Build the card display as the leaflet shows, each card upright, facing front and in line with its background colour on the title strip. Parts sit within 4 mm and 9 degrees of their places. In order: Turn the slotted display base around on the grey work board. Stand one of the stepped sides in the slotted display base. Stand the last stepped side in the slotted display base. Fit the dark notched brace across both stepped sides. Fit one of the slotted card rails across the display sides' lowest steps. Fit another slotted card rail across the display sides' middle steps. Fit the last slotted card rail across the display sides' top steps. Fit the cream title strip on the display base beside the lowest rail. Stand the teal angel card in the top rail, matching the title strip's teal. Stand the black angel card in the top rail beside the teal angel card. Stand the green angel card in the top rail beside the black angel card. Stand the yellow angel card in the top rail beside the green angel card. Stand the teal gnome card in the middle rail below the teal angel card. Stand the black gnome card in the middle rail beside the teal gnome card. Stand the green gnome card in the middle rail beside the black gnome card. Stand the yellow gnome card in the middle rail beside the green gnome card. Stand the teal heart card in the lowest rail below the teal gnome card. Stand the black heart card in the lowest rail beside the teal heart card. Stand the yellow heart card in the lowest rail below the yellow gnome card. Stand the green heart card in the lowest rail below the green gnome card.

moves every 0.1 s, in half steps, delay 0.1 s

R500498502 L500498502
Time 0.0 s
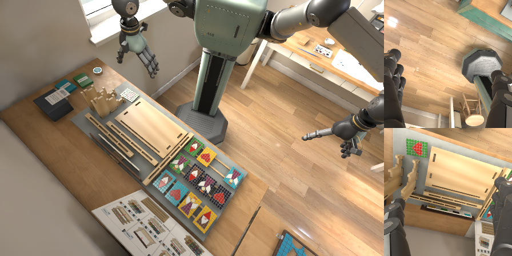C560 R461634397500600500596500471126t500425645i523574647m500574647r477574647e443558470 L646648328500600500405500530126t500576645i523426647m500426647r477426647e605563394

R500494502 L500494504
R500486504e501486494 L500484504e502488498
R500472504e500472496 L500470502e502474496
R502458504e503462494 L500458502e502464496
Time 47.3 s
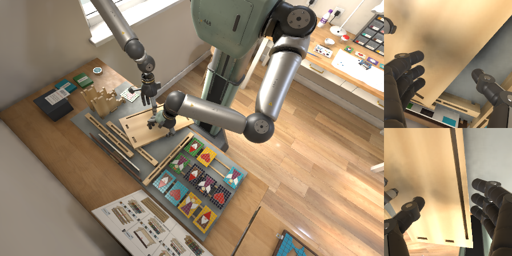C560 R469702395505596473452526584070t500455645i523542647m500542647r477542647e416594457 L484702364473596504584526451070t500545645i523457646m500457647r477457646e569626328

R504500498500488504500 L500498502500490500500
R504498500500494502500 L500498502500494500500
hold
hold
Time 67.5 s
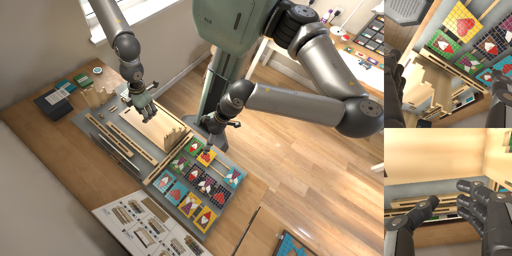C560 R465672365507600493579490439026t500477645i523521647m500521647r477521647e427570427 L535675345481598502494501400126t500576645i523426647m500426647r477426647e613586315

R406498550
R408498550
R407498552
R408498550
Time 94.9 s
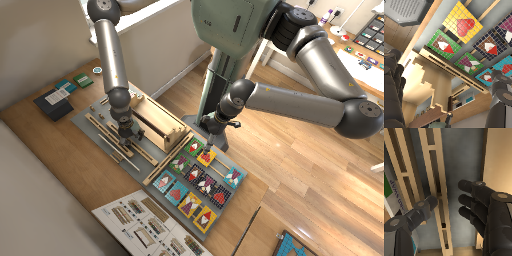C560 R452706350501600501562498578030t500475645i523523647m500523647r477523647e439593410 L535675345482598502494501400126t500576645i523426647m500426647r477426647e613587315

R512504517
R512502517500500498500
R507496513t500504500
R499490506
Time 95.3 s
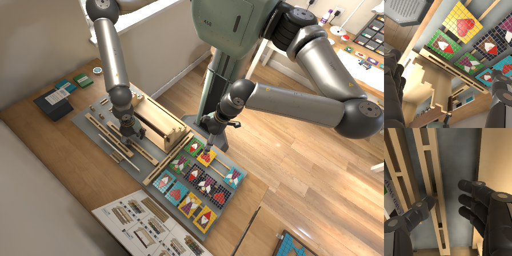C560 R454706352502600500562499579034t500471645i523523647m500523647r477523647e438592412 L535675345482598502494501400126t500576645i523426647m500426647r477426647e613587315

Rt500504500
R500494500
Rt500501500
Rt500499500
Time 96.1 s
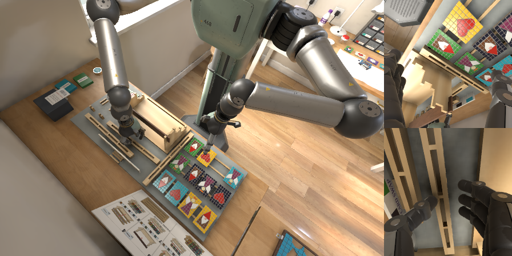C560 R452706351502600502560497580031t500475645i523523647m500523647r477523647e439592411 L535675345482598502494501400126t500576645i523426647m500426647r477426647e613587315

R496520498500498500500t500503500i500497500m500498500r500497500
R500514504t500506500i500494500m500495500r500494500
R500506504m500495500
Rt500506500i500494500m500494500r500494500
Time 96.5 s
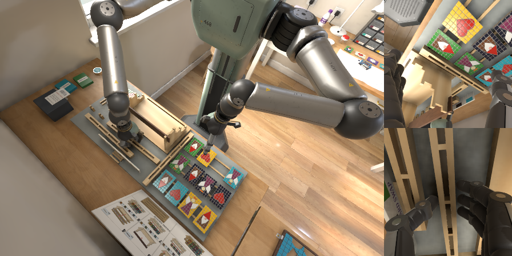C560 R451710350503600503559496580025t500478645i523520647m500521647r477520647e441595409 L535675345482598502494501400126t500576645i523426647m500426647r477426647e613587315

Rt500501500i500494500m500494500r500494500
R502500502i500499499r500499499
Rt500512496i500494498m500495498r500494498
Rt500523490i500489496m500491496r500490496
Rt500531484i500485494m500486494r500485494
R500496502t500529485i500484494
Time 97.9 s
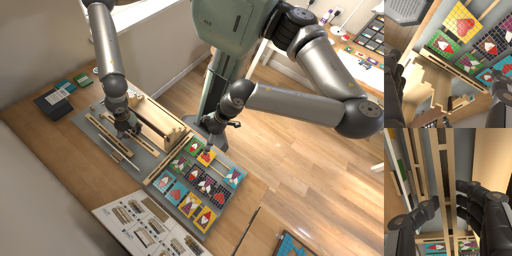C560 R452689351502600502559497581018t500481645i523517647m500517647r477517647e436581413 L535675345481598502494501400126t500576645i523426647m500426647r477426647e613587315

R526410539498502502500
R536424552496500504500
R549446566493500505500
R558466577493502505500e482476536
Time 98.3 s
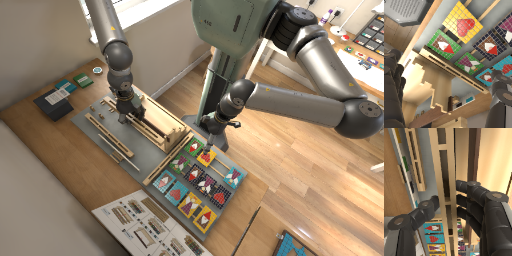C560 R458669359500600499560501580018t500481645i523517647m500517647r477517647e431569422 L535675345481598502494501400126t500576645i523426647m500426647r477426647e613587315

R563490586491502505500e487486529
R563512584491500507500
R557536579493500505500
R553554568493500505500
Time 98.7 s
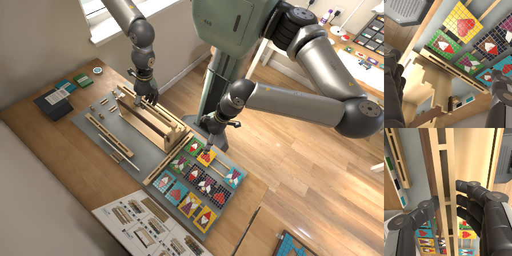C560 R471667376494600492560510579018t500481645i523517647m500517647r477517647e428566429 L535675345482598502494501400126t500576645i523426647m500426647r477426647e613587315

R545574560496502504500
R538586551496502504500
R526584535
R515574524498500502500e508558481
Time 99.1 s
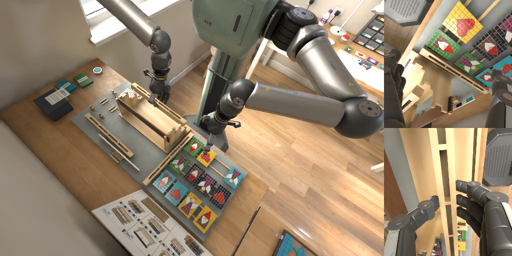C560 R481682389491599488561515578018t500481645i523517647m500517647r477517647e429577423 L535675345482598502494501400126t500576645i523426647m500426647r477426647e613587315

R507554511e505540489
R500534504e502524498
R500516502
hold
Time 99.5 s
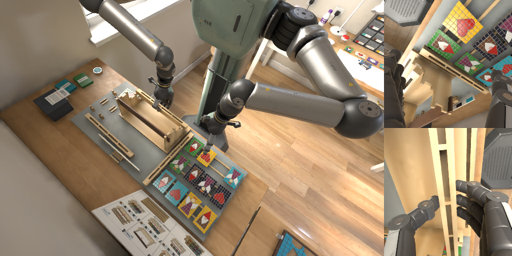C560 R482695391490599487561516578018t500481645i523517647m500517647r477517647e431587420 L535675345482598502494501400126t500576645i523426647m500426647r477426647e613587315

hold
R500498502498500500500t500527487
hold
hold
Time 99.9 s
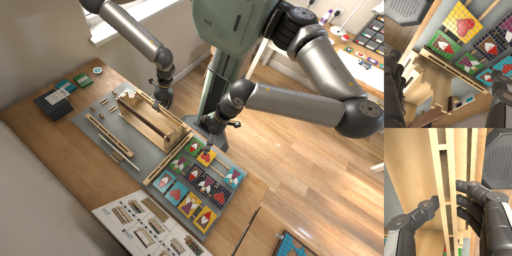C560 R482696391490599487561517578018t500481645i523517647m500517647r477517647e431587420 L535675345482598502494501400126t500576645i523426647m500426647r477426647e613587315

R500504502502498498500
R500508500504498496500
R500508502504500496500
R500506502
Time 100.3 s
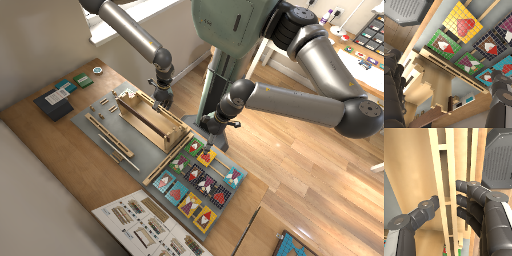C560 R482698391491599488560515579018t500481645i523517647m500517647r477517647e430588421 L535675345482598502494501400126t500576645i523426647m500426647r477426647e613587315

R500506502
R502508504
R502506504
hold
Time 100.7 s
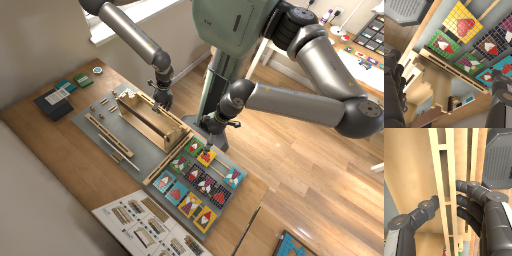C560 R482699391492599489561513578018t500481645i523517647m500517647r477517647e430589421 L535675345482598502494501400126t500576645i523426647m500426647r477426647e613587315

hold
R502500502
R502502502
R502502504i500483493m500484493
R503502506
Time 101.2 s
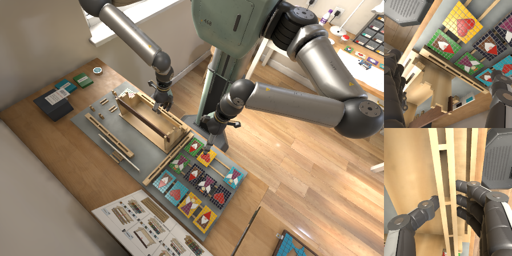C560 R483700391492599489561513578018t500481645i523517647m500517647r477517647e430590421 L535675345482598502494501400126t500576645i523426647m500426647r477426647e613587315

R502502504504500496500
R498504500511500493500
R496506498517500488500
R496508498520500484500
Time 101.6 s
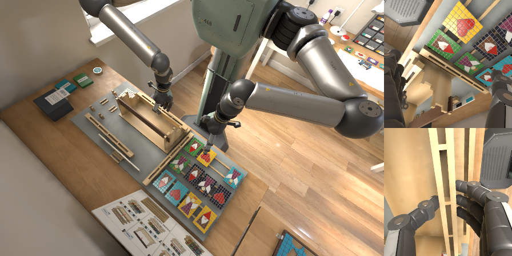C560 R483701391495600493561509579018t500481645i523517647m500517647r477517647e430591421 L535675345482598502494501400126t500576645i523426647m500426647r477426647e613587315

R498504500513500489500
hold
hold
R500502502502498496500t500521491i500487495m500488495r500488495
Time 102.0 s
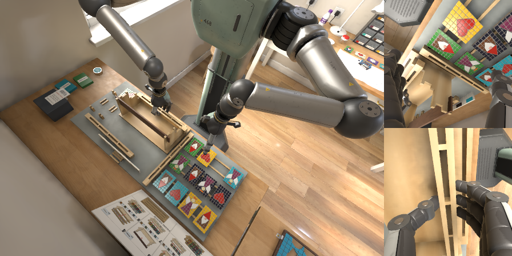C560 R482703391502600503561496579018t500481645i523517647m500517647r477517647e429591423 L535675345482598502494501400126t500576645i523426647m500426647r477426647e613587315

R500504502505500494500t500507498i500496499m500496499r500496499
R500502502504500496500t500499500i500501500m500501500r500501500
hold
Ri500501500m500501500r500501500
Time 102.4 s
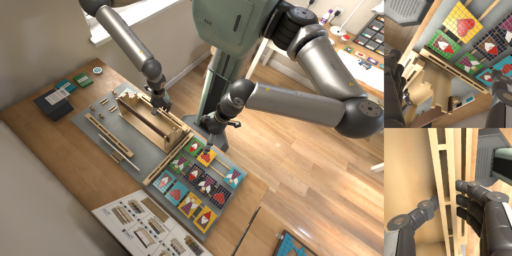C560 R482703391505600506561493579020t500480645i523518647m500518647r477517647e429592423 L535675345482598502494501400126t500576645i523426647m500426647r477426647e613587315

R500496502t500500499m500501500r500501500
R500488502t500498500i500503500m500503500r500503500
R500478500500502500500t500495500i500506500m500505500r500505500
R503464494500506500500t500495500
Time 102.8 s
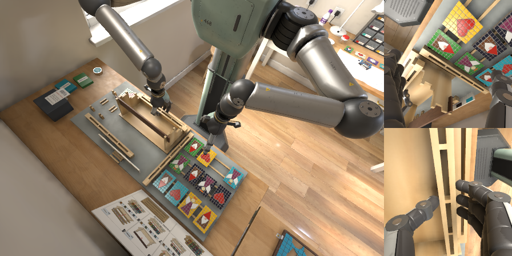C560 R482702391505600506561493579025t500478645i523520647m500520647r477520647e429591423 L535675345482598502494501400126t500576645i523426647m500426647r477426647e613587315

R504452486500512500500t500497500i500503500
R505450470500522500500e505468491
R507456460500530500500
R509458453500534502500
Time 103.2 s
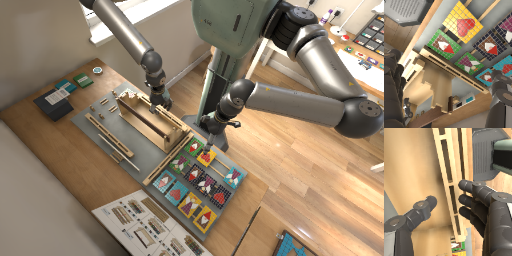C560 R483692386506600505570492571032t500474645i523524647m500524647r477524647e429585422 L535675345482598502494501400126t500576645i523426647m500426647r477426647e613587315

R510458451500536502500
R508458451500536502500
R508460451500536500500
R510460451500538500500
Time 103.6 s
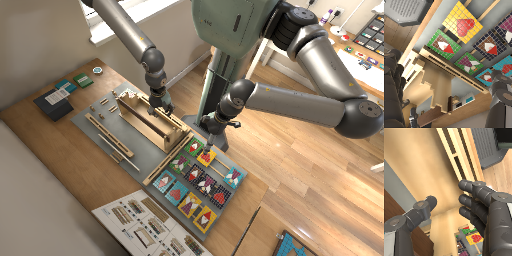C560 R485683374506600504587493549032t500474645i523524647m500524647r477524647e432581418 L535675345482598502494501400126t500576645i523426647m500426647r477426647e613587315

R510460451500536502500e523478474
R508460451500536502500e529462473
R510462451500536500500e529460475
R510466451500538500500
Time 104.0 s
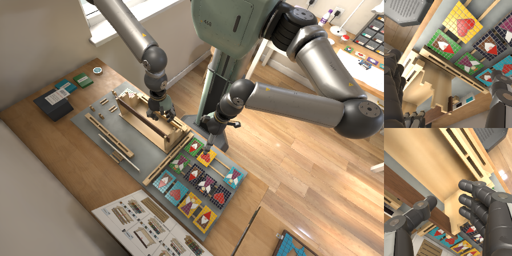C560 R487675363506600502597494523032t500474645i523524647m500524647r477524647e437576413 L535675345482598502494501400126t500576645i523426647m500426647r477426647e613587315

R508472451500538502500
R507484453500536502500e529496473
R508490451498536502500e535484472
R507496453498536502500e535492472
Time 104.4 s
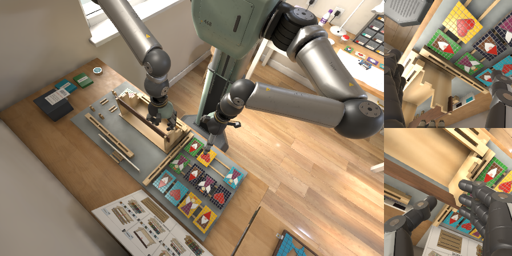C560 R489670351506600501600494495032t500474645i523524647m500524647r477524647e443572407 L535675345482598502494501400126t500576645i523426647m500426647r477426647e613587315

R509498453500536502500
R509506453500536500500
R509516455498536500500
R509534457498532502500
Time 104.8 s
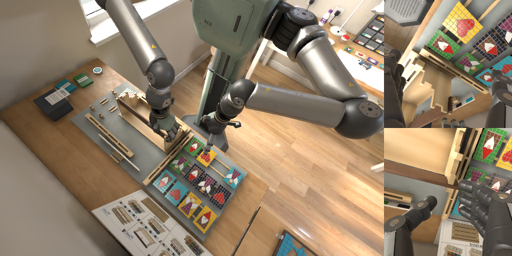C560 R491671340505600500594495467032t500474645i523524647m500524647r477524647e451573401 L535675345481598502494501400126t500576645i523426647m500426647r477426647e613587315

R507554460498528502500
R508574469498526500500
R507588475500522500500
R505590476500518502500
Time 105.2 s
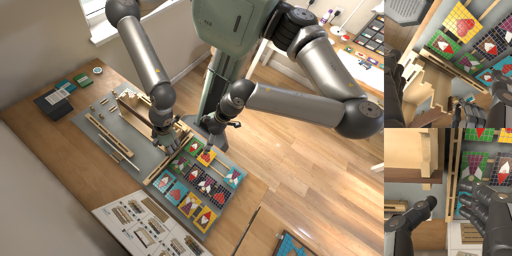C560 R493684331505600499585495448032t500474645i523524647m500524647r477524647e459583395 L535675345482598502494501400126t500576645i523426647m500426647r477426647e613587315

R504586480498516502500
R504564486498512500500
R503540494498508500500
R502518498
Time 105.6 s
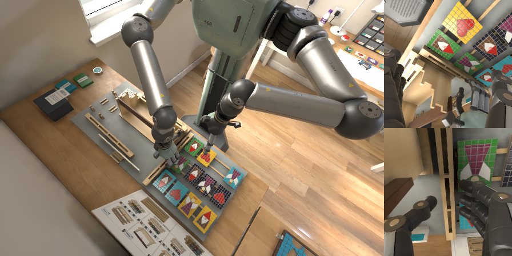C560 R494701327504600499579496439032t500474645i523524647m500524647r477524647e468596391 L535675344482598502494501400126t500576645i523426647m500426647r477426647e613587315

hold
hold
hold
hold
hold
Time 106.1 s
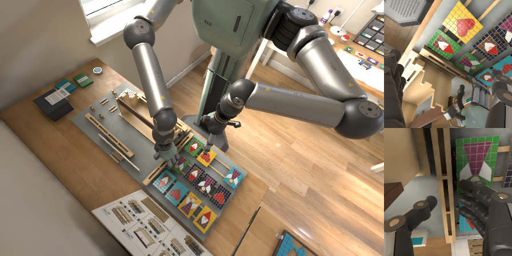C560 R494703326504600498578495438032t500474645i523524647m500524647r477524647e469598391 L535675345481598502494501400126t500576645i523426647m500426647r477426647e613587315

hold
R497496506
hold
R500498504
hold
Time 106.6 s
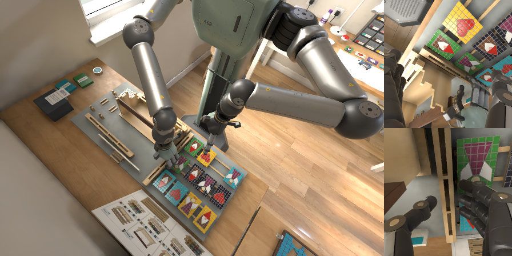C560 R493703326504600498578495438032t500474645i523524647m500524647r477524647e469598391 L535675345482598502494501400126t500576645i523426647m500426647r477426647e613587315

hold
R500504504
R498512504t500501500i500499500m500499500r500499500
R498520502500500502500
R500526502
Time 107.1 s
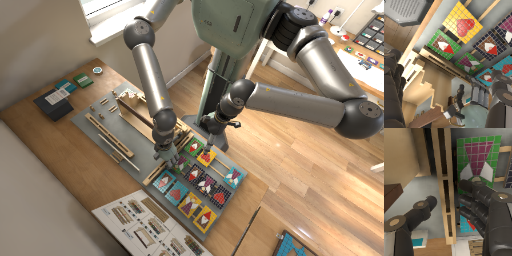C560 R493704326504600498578495438032t500474645i523524647m500524647r477524647e469599391 L535675345481598502494501400126t500576645i523426647m500426647r477426647e613587315

R502522502
R500514504t500502500i500497500m500498500r500497500
R500508504t500505500i500494500m500494500r500494500
R498506504i500494500
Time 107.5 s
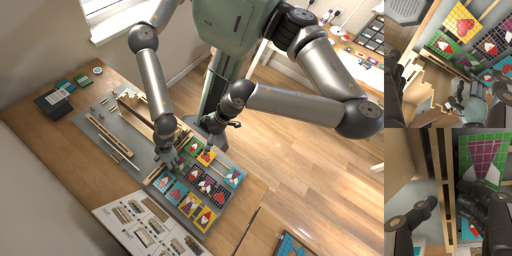C560 R493709326503600498578496438030t500475645i523523647m500523647r477522647e472602391 L535675344481598502494501400126t500576645i523426647m500426647r477426647e613587315

Rt500501500i500494500m500494500r500494500
Rt500499500i500494500m500494500r500494500
Ri500494500m500494500r500499500
Rt500501500i500499500m500499500r500498499
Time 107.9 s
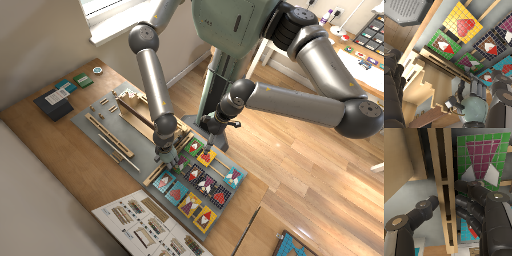C560 R494709326504600498578495438022t500477645i523517647m500517647r477517648e472603391 L535675345481598502494501400126t500576645i523426647m500426647r477426647e613587315

Rt500513496i500497499m500497499r500494498
Rt500524490i500492496m500492496r500488495
R500498504t500530485i500487494m500487494r500484493
R500490504t500528486
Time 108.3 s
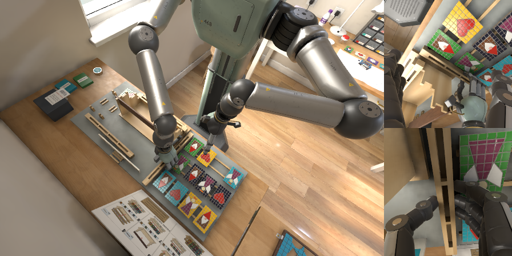C560 R493710326504600498578496438019t500479645i523515646m500515646r477515647e472603391 L535675345482598502494501400126t500576645i523426647m500426647r477426647e613587315

R500478504i500486495m500486495
R500456504t500527488
R503436506
R505418509500498500500
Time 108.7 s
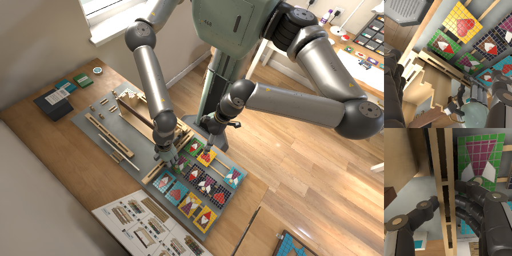C560 R493703326503600498578496438018t500480644i523516647m500515646r477515647e470600391 L535675344481598502494501400126t500576645i523426647m500426647r477426647e613587315

R507408511500496500500
R509400513500494502500e483436504
R512396516500492502500e489428505
R522412523500488502500e498426504
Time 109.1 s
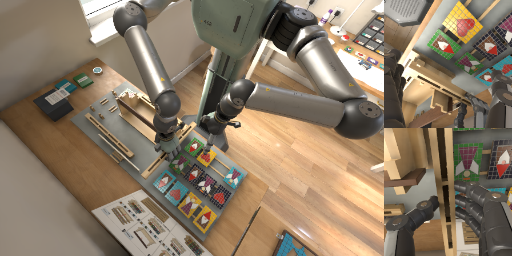C560 R495683328502600497581496441018t500480644i523516647m500515647r477515647e464588393 L535675345482598502494501400126t500576645i523426647m500426647r477426647e613587315

R529432531502482502500e502436504
R537458543502474502500
R545482549502468504500
R544494555500464504500
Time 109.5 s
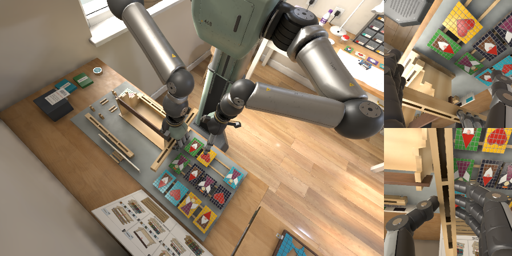C560 R502671335500600497589498455018t500480644i523516647m500515647r477515647e463574394 L535675345481598502494501400126t500576645i523426647m500426647r477426647e613587315

R538496555500464504500
R530498554499464506500
R526498553501462506500
R518498552502462504500
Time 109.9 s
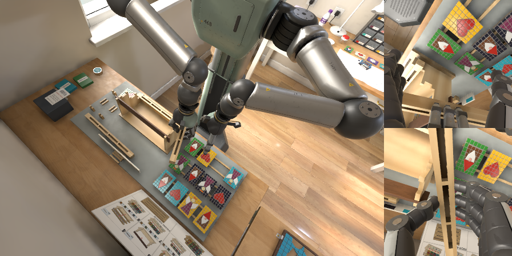C560 R510670346497600496598502481018t500480644i523516647m500515647r477515647e462571395 L535675345482598502494501400126t500576645i523426647m500426647r477426647e613587315

R510498552500464504500e497482506
R502500549499464506500
R496500548501464506500
R489498545502464504500
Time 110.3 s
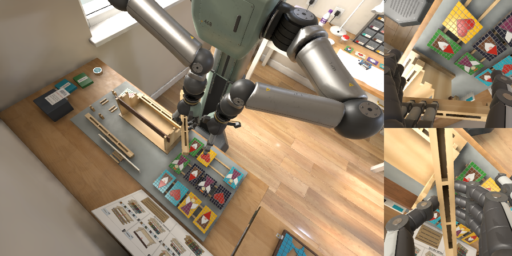C560 R512671357494600495599507510018t500480644i523516647m500515647r477515647e461568396 L535675345481598502494501400126t500576645i523426647m500426647r477426647e613587315

R481498544500464504500
R473498543499464506500
R467498541499462506500t500526488i500485494m500485494
R459498540502462504500
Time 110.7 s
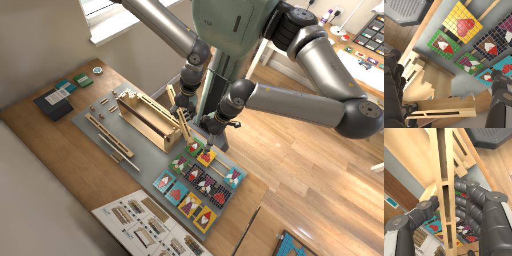C560 R507671365491599492592511537018t500480644i523516647m500515647r477515647e457565399 L535675345481598502494501400126t500576645i523426647m500426647r477426647e613587315

R453500539502464504500
R446500536499464506500
R440502533499464506500
R436514533499466506500
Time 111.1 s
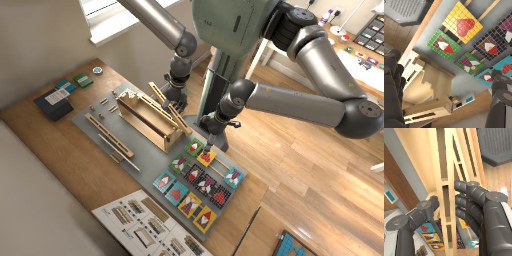C560 R496671373490599489578514561018t500480644i523516647m500515646r477515647e448562406 L535675345481598502494501400126t500576645i523426647m500426647r477426647e613587315

R438528529500470504500
R449540520500476504500
R460546512500484504500
R477538503500492502500
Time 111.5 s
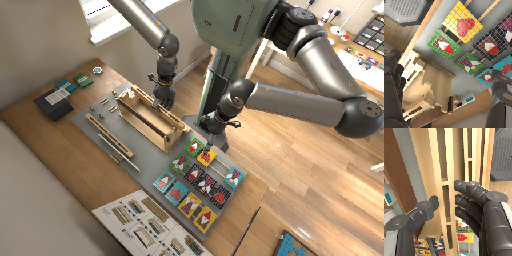C560 R484678378489599487563517576018t500480644i523516647m500515646r477515647e439565414 L535675345482598502494501400126t500576645i523426647m500426647r477426647e613587315

R490524501500496500500
R498510502
hold
hold
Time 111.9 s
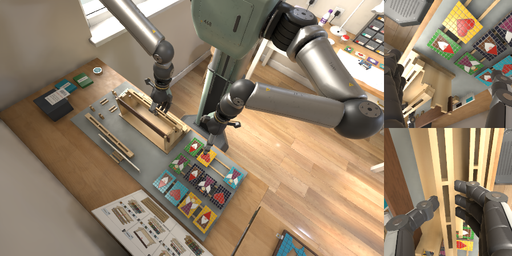C560 R482683377490599487560517578018t500480644i523516647m500515646r477515647e437569415 L535675345482598502494501400126t500576645i523426647m500426647r477426647e613587315

R500502502504500500500
R500504504508498501500
R502504504
R500504502502500500500
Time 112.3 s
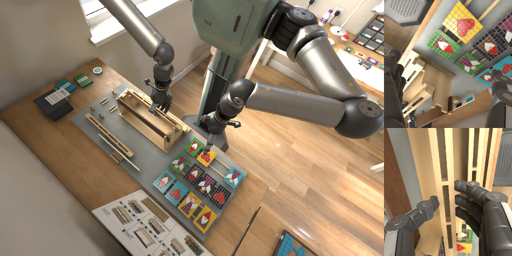C560 R482684378490599490560514579018t500480644i523516647m500515646r477515647e437570414 L535675345482598502494501400126t500576645i523426647m500426647r477426647e613587315

hold
R500502504
R502506504
R502508504
